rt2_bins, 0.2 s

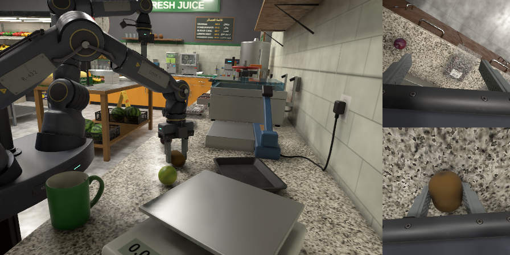R 483 160 24, 5 -5 -100, 71 70 0, 49. L 234 493 332, 0 0 -100, -41 91 0, 110. Camera 674 -585 341, -18 95 -26, 98 20 4

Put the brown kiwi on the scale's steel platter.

0 129 127 139 128 128 128 148 128 128 128 128 128 128 0
